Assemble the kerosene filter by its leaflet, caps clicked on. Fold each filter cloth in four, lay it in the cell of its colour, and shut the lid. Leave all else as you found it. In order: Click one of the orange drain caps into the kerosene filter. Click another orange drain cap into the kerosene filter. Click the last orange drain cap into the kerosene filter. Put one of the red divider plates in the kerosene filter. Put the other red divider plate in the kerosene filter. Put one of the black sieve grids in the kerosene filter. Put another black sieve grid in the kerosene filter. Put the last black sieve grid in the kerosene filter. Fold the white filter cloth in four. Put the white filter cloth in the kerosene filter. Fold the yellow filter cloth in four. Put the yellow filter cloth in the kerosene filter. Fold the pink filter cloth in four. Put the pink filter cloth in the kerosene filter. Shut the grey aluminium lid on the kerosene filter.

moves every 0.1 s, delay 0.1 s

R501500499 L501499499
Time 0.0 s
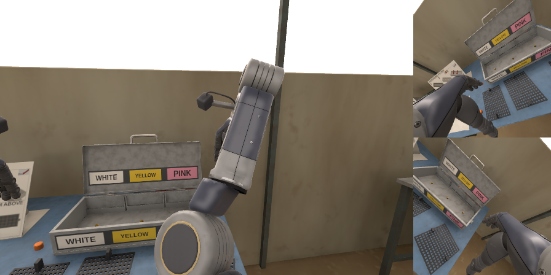C512 R513548366500600500471500596096t515488623i521606624m504606625r487607622l472604602e496557306 L400555327500600500529500404096t515512623i521394624m504394625r487393622l472396602e382566264 E482513

E510507
E536524
E568547
E595565
E604572
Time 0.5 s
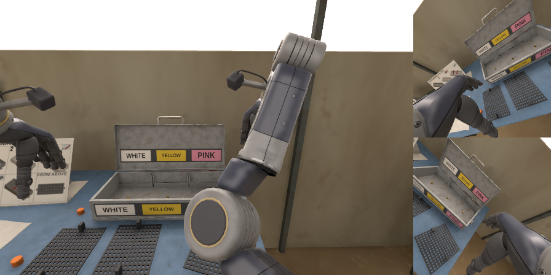C519 R537545360500600500488500599096t515488623i521606624m504606625r487607622l472604602e510554304 L419552342500600500512500401096t515512623i521394624m504394625r487393622l472396602e391563283 E492519

E593563
E563543
hold
hold
hold
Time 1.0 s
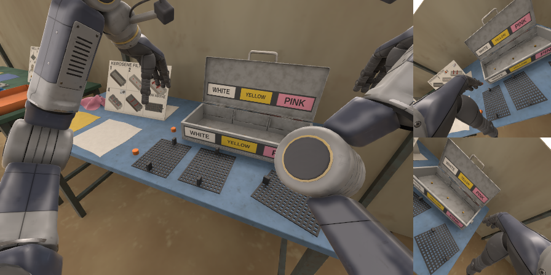C535 R585539335500600500527500596096t515488623i521606624m504606625r487607622l472604602e539548294 L469545364500600500473500404096t515512623i521394624m504394625r487393622l472396602e421556320 E515535

hold
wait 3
E514498
E541494
E574489
E600486
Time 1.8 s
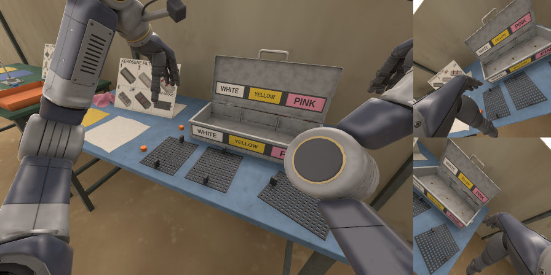C534 R592539329500600500533500594096t515488623i521606624m504606625r487607622l472604602e543548291 L478546365500600500467500406096t515512623i521394624m504394625r487393622l472396602e427557324 E518535

E608485
E596486
R500499498 E566490
hold
hold
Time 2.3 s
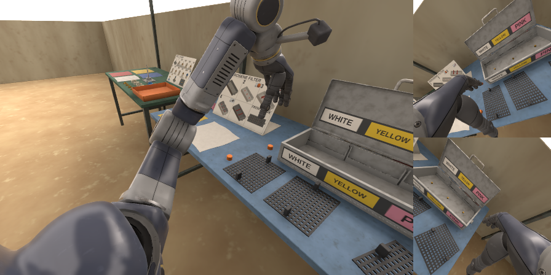C531 R629540275500600500572500569096t515488623i521606624m504606625r487607622l472604602e568549263 L543547359500600500427500431096t515512623i521394624m504394625r487393622l472396602e479558345 E545531

hold
hold
hold
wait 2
E492501
E473504
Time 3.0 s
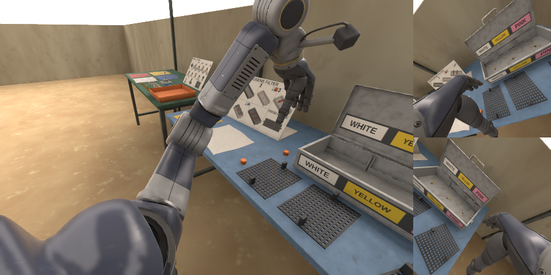C530 R632541264500600500578500563096t515488623i521606624m504606625r487607622l472604602e570550257 L554547355500600500422500437096t515512623i521394624m504394625r487393622l472396602e489558346 E550530

E445507
E415510
E387513
E364516
E347519
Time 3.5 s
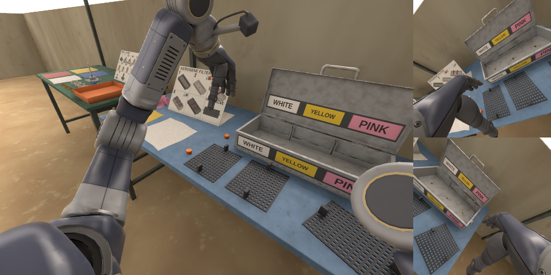C533 R607539313500600500548500588096t515488623i521606624m504606625r487607622l472604602e553548283 L500546366500600500452500412096t515512623i521394624m504394625r487393622l472396602e443557334 E527533

E337520
E335520
E340519
E353518
E372515
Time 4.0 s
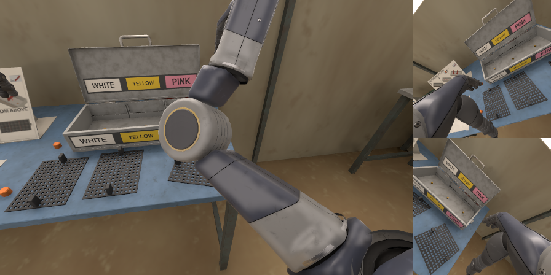C539 R501537367500600500463500593096t515488623i521606624m504606625r487607622l472604602e489546306 L392544319500600500537500407096t515512623i521394624m504394625r487393622l472396602e380555254 E477539

E397512
E427509
E458505
hold
hold
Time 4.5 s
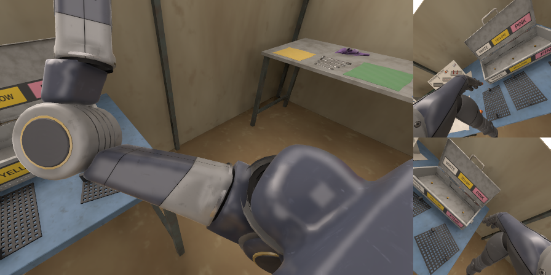C542 R438536354500600500425500567096t515488623i521606624m504606625r487607622l472604602e455545294 L361543262500600500574500433096t515512623i521394624m504394625r487393622l472396602e380554199 E451542

hold
hold
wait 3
R501495500e500496501 L502495500e500496501
R501488500e500489501 L502488500e500489501
R502481500e500482500 L502481500e500482501
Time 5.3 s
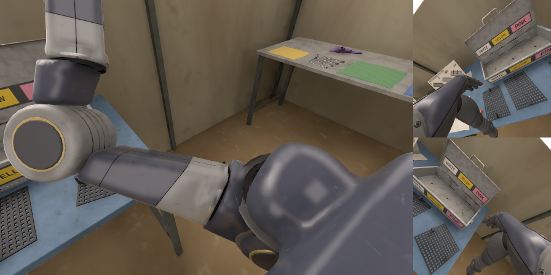C542 R436536353500600500425500566096t515488623i521606624m504606625r487607622l472604602e454545293 L361542260500600500575500434096t515512623i521394624m504394625r487393622l472396602e380553197 E450542

R502476499e501478501 L502476500e500477501
R502473499e502476502 L502473500e501475502
R502478500e501479501 L501477500e500479502
R502480501e500480501 L501479500e500481501
R501480500e500481501 L501480500e500481501
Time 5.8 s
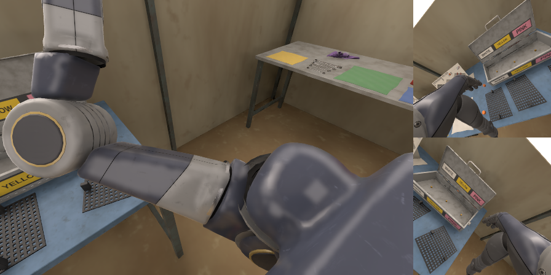C542 R437534353500600500425500566096t515488623i521606624m504606625r487607622l472604602e454543294 L361541260500600500575500434096t515512623i521394624m504394625r487393622l472396602e380552198 E450542

R501480500e500481501 L502480500e500481501
R501480500e500481500 L502480499e500481501
R502482500e499482500 L502481499e500482500
R502481499e499482500 L501480500e500481500
R501481499e499481500 L501480500e500481500
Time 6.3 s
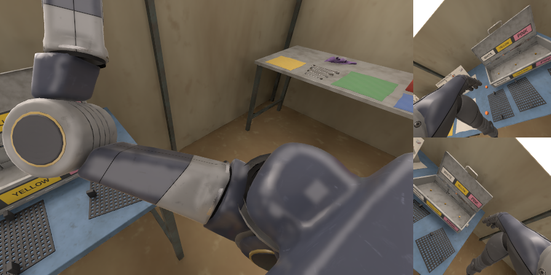C542 R437534353500600500425500566096t515488623i521606624m504606625r487607622l472604602e454543294 L361541260500600500575500434096t515512623i521394624m504394625r487393622l472396602e380552198 E450542

R501485500e498484499 L502484500e499485499
R502492500 L502492500
hold
hold
L501498500
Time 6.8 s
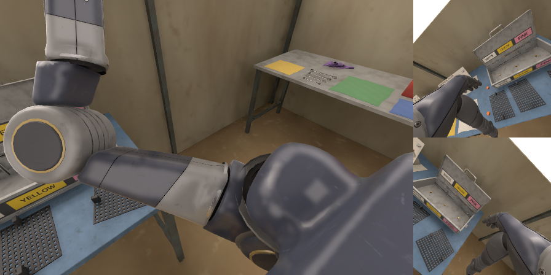C542 R436536353500600500424500566096t515488623i521606624m504606625r487607622l472604602e454545293 L361543260500600500575500434096t515512623i521394624m504394625r487393622l472396602e380554198 E450542

hold
hold
B503502499
B511507495
B522514490
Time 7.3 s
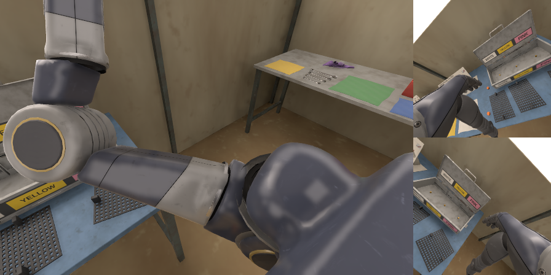C542 R436535353500600500425500566096t515488623i521606624m504606625r487607622l472604602e453545293 L361542260500600500575500434096t515512623i521394624m504394625r487393622l472396602e380554197 E450542

B532521485
B540526482
B546529479
B549530478
B548530478
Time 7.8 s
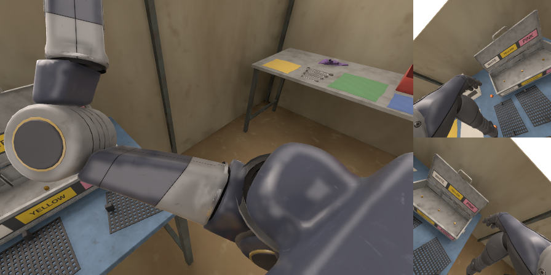C542 R436536354501600500425500566096t515488623i521606624m504606625r487607622l472604602e457545293 L361543261500600500575500434096t515512623i521394624m504394625r487393622l472396602e384554196 E450542

B545528479
B540525481
B533521484
B524515489
B513508494
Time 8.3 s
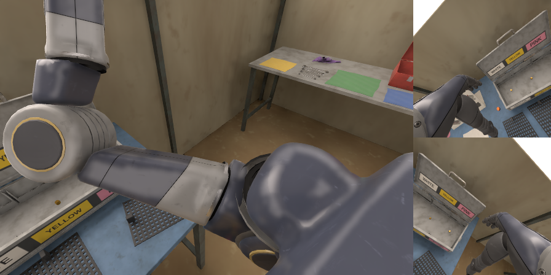C542 R437536353501600500425501566096t515488623i521606624m504606625r487607622l472604602e456544293 L362543260501600500575500434096t515512623i521394624m504394625r487393622l472396602e383553196 E450542

hold
hold
hold
hold
hold
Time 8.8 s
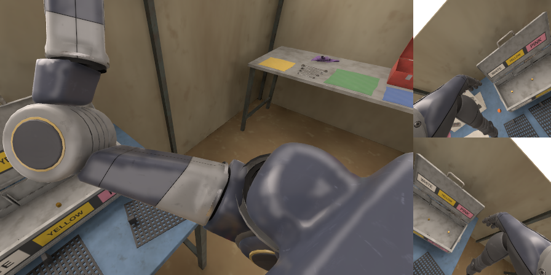C542 R437535353500600500425500566096t515488623i521606624m504606625r487607622l472604602e453544294 L361542260500600500575500434096t515512623i521394624m504394625r487393622l472396602e379553198 E450542

hold
hold
hold
hold
hold
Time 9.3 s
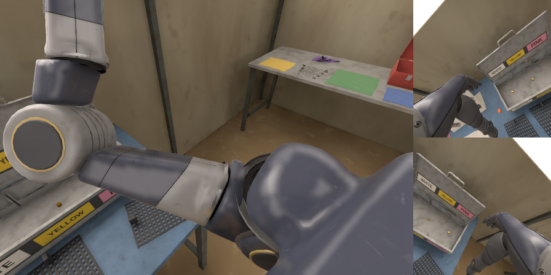C542 R437536353500600500425500566096t515488623i521606624m504606625r487607622l472604602e454545293 L361542260500600500575500434096t515512623i521394624m504394625r487393622l472396602e380554197 E450542

E506501
E526502
E557503
E590504
E618506
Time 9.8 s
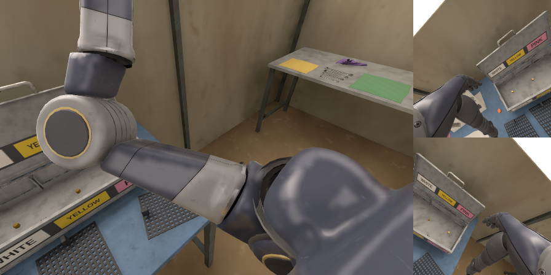C542 R455535361500600500435500576096t515488623i521606624m504606625r487607622l472604602e464544299 L367542279500600500565500424096t515512623i521394624m504394625r487393622l472396602e377553214 E458542

E635507
E640507
E630506
E608505
E575504
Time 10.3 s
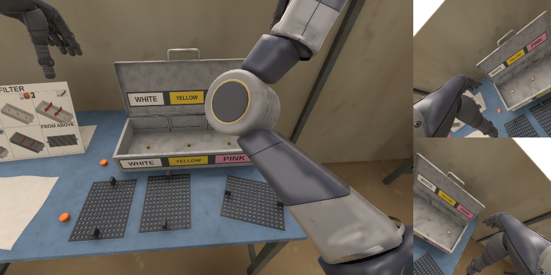C544 R552535356500600500499500600096t515488623i521606624m504606625r487607622l472604602e518544304 L432541352500600500500500400096t515512623i521394624m504394625r487393622l472396602e398552296 E499544

hold
hold
hold
hold
hold
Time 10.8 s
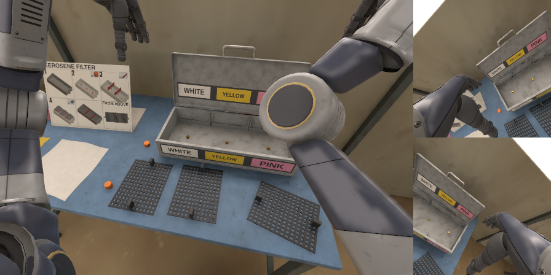C545 R576534343500600500519500598096t515488623i521606624m504606625r487607622l472604602e533543298 L458541362500600500481500402096t515512623i521394624m504394625r487393622l472396602e413552314 E510545

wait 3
Li501500500r500507501l500501500
Li502500500m501500500r500533498l502518507
Lm502500500r502561474l505549500
Li502500500r502554453l507562474
Lr504529453l505542454
hold
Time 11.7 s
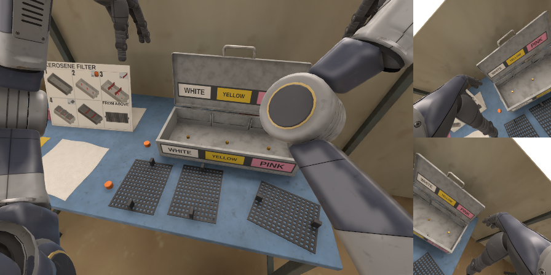C545 R576534343500600500519500598096t515488623i521606624m504606625r487607622l472604602e533543298 L458541362500600500481500402096t515512623i523395624m506394625r489454596l475447601e413552314 E510545

Ll501500481
Lr500500494l501499493
L500501498t500493501i500510501m500508500
L498504497t500488501i500515501m500512500e494503497
L495508496t500488501i500513500m500512500e489503494
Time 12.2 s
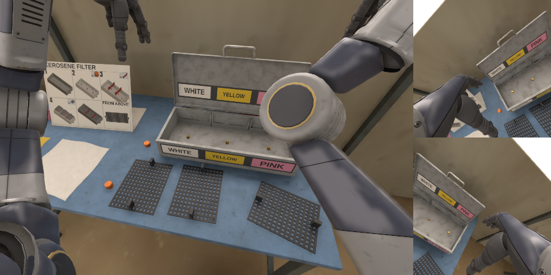C545 R576534343500600500519500598096t515488623i521606624m504606625r487607622l472604602e533543298 L458541362500600500481500402096t515511624i524398625m506396625r490460567l479460560e413552314 E510545

L491514493t500488500i500511500m500512500l500501500e482509490
L487522491t500487500i500512500m500512500e474512484
L483528489t500487500i500505500m500512500e469513478
L480532487t500495500i500505500m500505500e468516474
L479534487t500496500m500504500e471523474
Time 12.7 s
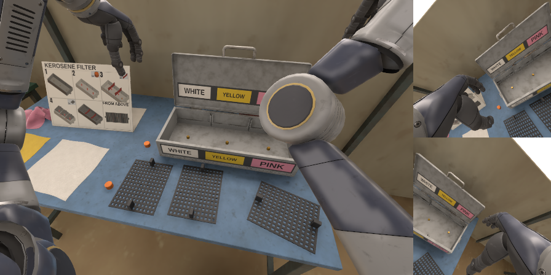C545 R576535343500600500519500598096t515488623i521606624m504606625r487607622l472604602e533543298 L452552359500600500481500402057t515490624i524418625m506416625r490460566l479461560e401557307 E510545

L480534487t500494500i500505500m500503500e478528477
L480535487t500499500i500501500m500502500
L480535487t500493499i499504499m500504499r500499499l500500499
L480534487t500502500i500499500m501500500r500499500l500499500
L479534487t500502500l501500500
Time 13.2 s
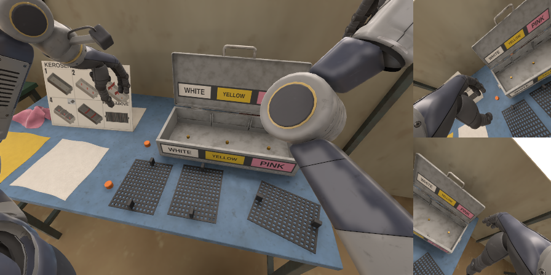C545 R576534343500600500519500598096t515488623i521606624m504606625r487607622l472604602e533543298 L440571353500600500481500402047t515484624i524422625m506421625r490460566l479461559e389573294 E510545

L479534487l500500501e492532472
L480534487e494530470
L480534486e497531469
L479534487e500532468
L479534487e503531468
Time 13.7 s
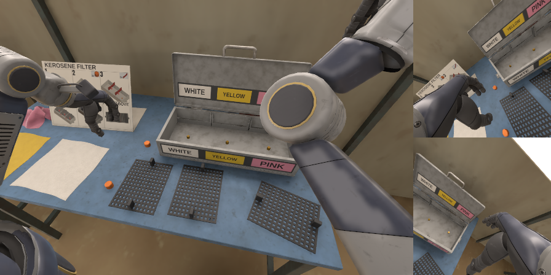C545 R576534343500600500519500598096t515488623i521606624m504606625r487607622l472604602e533543299 L428590346500600500481500402049t515486624i524421625m507421625r490459566l478461560e385591278 E510545

L480534487e507530469
L480534487e510529468
L480535487e512527468
L481535488
L485535490
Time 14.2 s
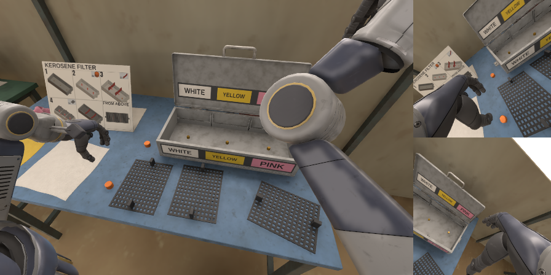C545 R576534343500600500519500598096t515488623i521606624m504606625r487607622l472604602e533543299 L417610340500600500481500402050t515486624i524421625m507421625r490459566l478461560e389608259 E510545

L490536493
L494535496
L498530497e523522491
L500523498e523520497
L501514499e518514500
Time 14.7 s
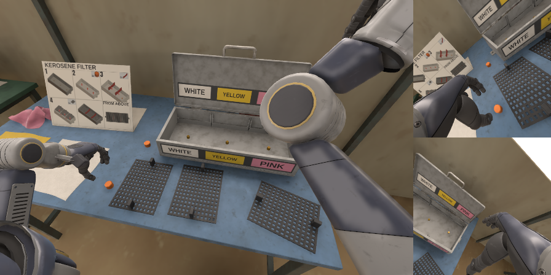C545 R576534344500600500519500598096t515488623i521606624m504606625r487607622l472604602e533543299 L411629337500600500481500402050t515486624i524421625m507421625r490459566l478461560e400621249 E510545

L500507499e511508501
hold
L501500499
hold
hold
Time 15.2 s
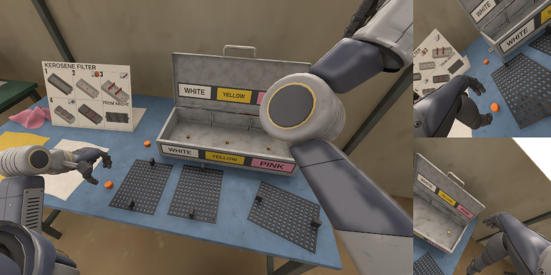C545 R576534344500600500519500598096t515488623i521606624m504606625r487607622l472604602e533543299 L411634337500600500481500402050t515486624i524421625m507421625r490459566l478461560e405625249 E510545

hold
hold
L501498498
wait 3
L501501499
L500504499e508506503
L499508500e515510504
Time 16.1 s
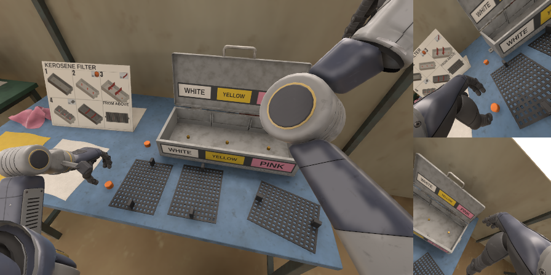C545 R576534344500600500519500598096t515488623i521606624m504606625r487607622l472604602e533543299 L411634337500600500481500402050t515486624i524421625m507421625r490459566l478461560e405625248 E510545

L499513500e519512504
L499518500e522513502
L499521501e524513502
L499522501501501501500e524511501
L499522500e521509499
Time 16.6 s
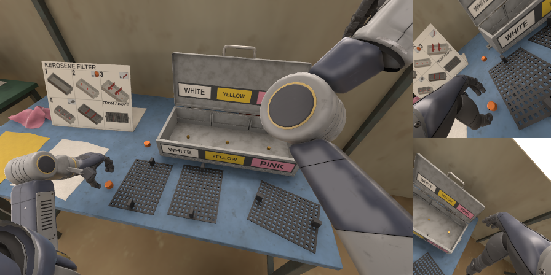C545 R576534344500600500519500598096t515488623i521606624m504606625r487607622l472604602e533543299 L410642338500600500481500402050t515486624i524421625m507421625r490459566l478461560e416632250 E510545

L500519499500500500500e518507500
L500515499e516505502
L500510499e511503501
L501505499
L501502499
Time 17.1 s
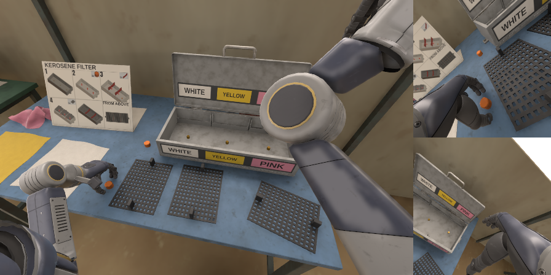C545 R576534344500600500519500598096t515488623i521606624m504606625r487607622l472604602e533543299 L410652338500600500480500402050t515486624i524421625m507421625r490459566l478461560e426635249 E510545

hold
hold
Lt500495500i500504500m500504500
Li500505500m500505500
Lt500495500i500505500m500505500
Lt500496500i500505500m500505500
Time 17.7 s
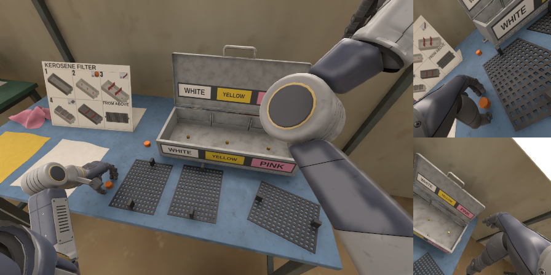C545 R576534344500600500519500598096t515488623i521606624m504606625r487607622l472604602e533543299 L410652338500600500480500402043t515483624i524424625m507424625r490459566l478461560e426636249 E510545

Lt500496500i500505500m500505500
Lt500496500i500505500m500505500
Lt500496500i500505500m500505500
Lt500496500i500505500m500505500
Lt500496500i500506500m500505500
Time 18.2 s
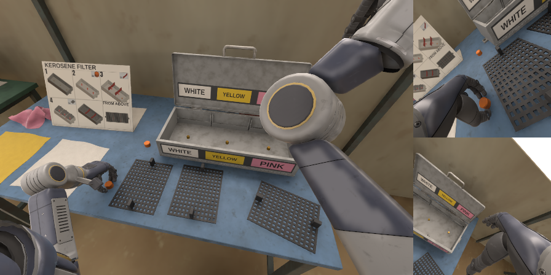C545 R576534344500600500519500598096t515488623i521606624m504606625r487607622l472604602e533543299 L410652338500600500480500402030t515477624i524432626m507432625r490459566l478461560e426635249 E510545

Lt500496500i500506500m500505500
Lt500496500i500506500m500505500
Lt499500500i500504500m500506500
Lt500495499i499503499m499502499
Lt501484496i499506498m499505497r500500498l501500498
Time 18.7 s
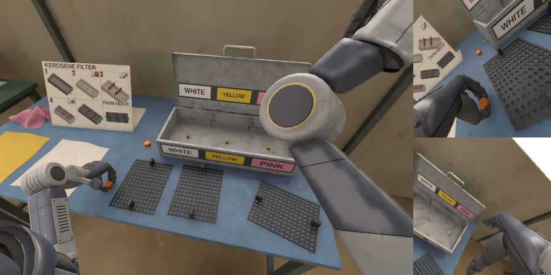C545 R576534344500600500519500598096t515488623i521606624m504606625r487607622l472604602e533543299 L410652338500600500480500402020t515474625i524439626m507438626r490459566l478461560e426635249 E510545

Lt503474492i498510496m499509495r500500497
Lt503473491i498512495m500511495l501500497
Li497514495m500512495r500500497
Li497515495r500500497l501500497
Lr500500497
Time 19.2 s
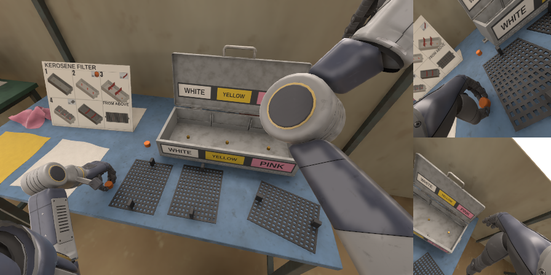C545 R576534344500600500519500598096t515488623i521606624m504606625r487607622l472604602e533543299 L410652338500600500480500402017t515471624i524439625m507439625r490459563l479461557e426635249 E510545

Lr500500497l500500498
Lr500500497l500500498
hold
L500495499i498514495r500499498l500499498
L500490500
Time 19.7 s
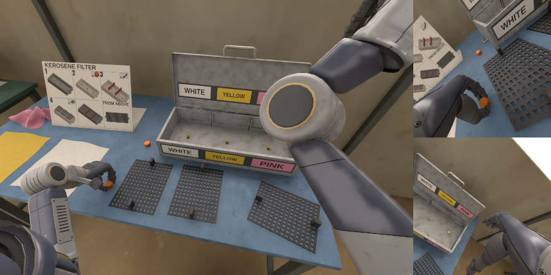C545 R576534344500600500519500598096t515488623i521606624m504606625r487607622l472604602e533543299 L410652338500600500480500402017t515471624i523439626m507439625r490460559l479461553e426635249 E510545

L501483500
L501475501r500499499l500499499
L501465502
L501460502
L502458503r499499499l500499499
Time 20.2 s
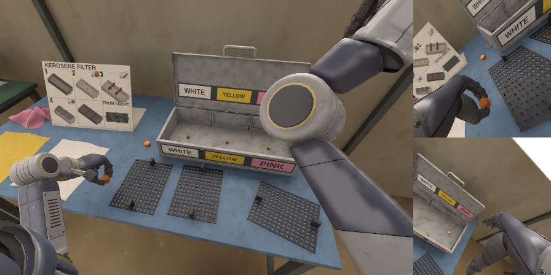C545 R576534344500600500519500598096t515488623i521606624m504606625r487607622l472604602e533543299 L410641339500600500480500402017t515471624i524439626m507439625r490458557l478459552e419633253 E510545

L504460505
L511467510e475482520
L518476515
L525486520
L530493524
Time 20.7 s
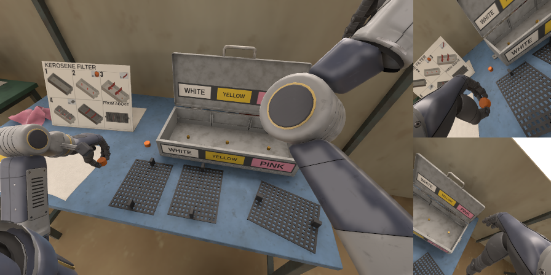C545 R576534344500600500519500598096t515488623i521606624m504606625r487607622l472604602e533543299 L414623344500600500480500402017t515471624i524439626m507439625r490457556l478458551e406624263 E510545

L534497527
L535498528
L535498527
L535498527
L535499527e505488528
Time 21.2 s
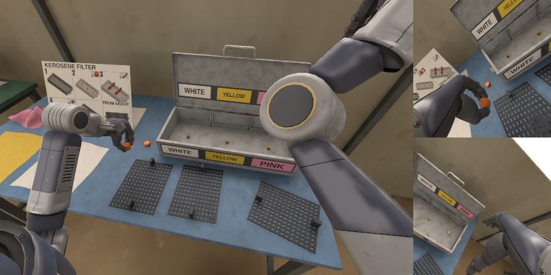C545 R576534343500600500519500598096t515488623i521606624m504606625r487607622l472604602e533543298 L432621359500600500480500402017t515471624i524439626m507439625r490457556l478458551e407619278 E510545

L535499527
L535498527
L535498527
L535498528
L535498527
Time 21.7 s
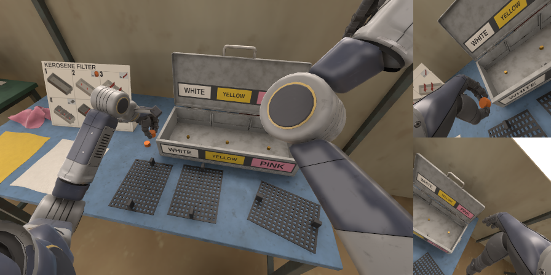C545 R576534343500600500519500598096t515488623i521606624m504606625r487607622l472604602e533543298 L452620374500600500480500402017t515471624i524439626m507439625r490457556l478458551e412612293 E510545

L535498527
L534499527
L533500526e521482524
L532502525
L526509520
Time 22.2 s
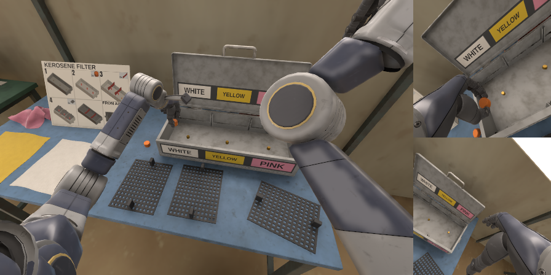C545 R576534343500600500519500598096t515488623i521606624m504606625r487607622l472604602e533543298 L471620389500600499480499402017t515471624i524439626m507439625r490457556l478458551e423604307 E510545

L520518515
L511528509
L505534503
L502532500
L500527499
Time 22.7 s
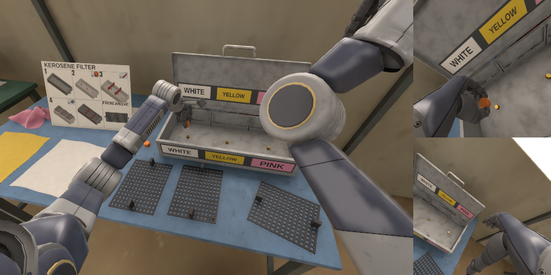C545 R576534343500600500519500598096t515488623i521606624m504606625r487607622l472604602e533543298 L480630397500600500480500402017t515471624i524439626m507439625r490457556l478458551e431604310 E510545

L500519498
L500511498
L500504499
hold
hold
